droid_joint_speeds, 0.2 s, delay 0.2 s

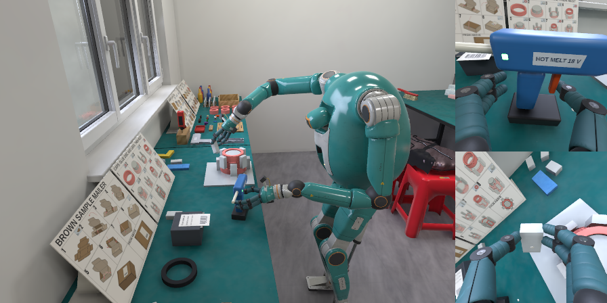R joints 76 55 -72 99 43 -65 -161, 615 -186 202, 65 -1 -76, -47 -80 -39, 32, tips 0 -24 146, 12 26 146, -12 24 147. L joints 0 10 -11 107 3 -23 95, 503 179 86, 94 -20 -26, -21 -98 0, 78, tips 0 48 146, 12 -47 146, -12 -47 146. Torso joints 482. Base. Camera 533 1276 761, 1 -92 -39, -100 0 -4

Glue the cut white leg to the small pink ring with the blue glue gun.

[0.14, 0.17, -0.86, 0.06, -1.46, 0.33, 0.32, 0.87, 0.000, 0.000, 0.000, 0.000, 0.000, 0.000, 0.000, 0.000, 0.000, -0.01, -0.01, 0.00, -0.01, -0.01, 0.00, 0.00, 0.40, 0.000, -0.002, -0.005, 0.000, 0.000, 0.000, 0.000, 0.000, 0.000, 0.002, 0.000, 0.000, 0.00]
